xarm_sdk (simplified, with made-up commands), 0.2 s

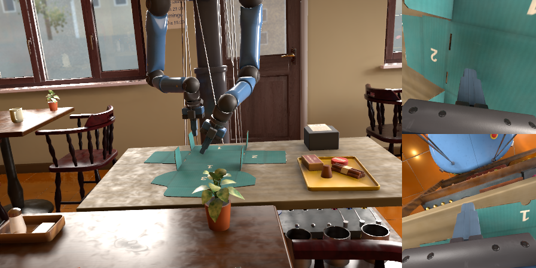R 247 -75 56, 0 0 -100, 14 99 0, 0. L 437 -28 31, -7 -49 -87, 12 86 -50, 0. Base. Camera 1863 86 484, -96 -8 -26, -6 100 -7
right.set_servo_cartesian([246.6, -75.5, 55.6, 179.9, 0.1, 171.7])
right.set_gripper_position(0)
left.set_servo_cartesian([437.4, -28.2, 31.0, -150.1, -0.2, 171.9])
left.set_gripper_position(0)
base.move(0.0, 0.0, 0.0)

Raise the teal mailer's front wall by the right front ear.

right.set_servo_cartesian([250.4, -78.1, 55.8, 179.9, 0.1, 171.7])
right.set_gripper_position(7)
left.set_servo_cartesian([437.3, -29.8, 18.7, -150.1, -0.2, 171.9])
left.set_gripper_position(3)
base.move(-0.2, 0.0, 0.0)
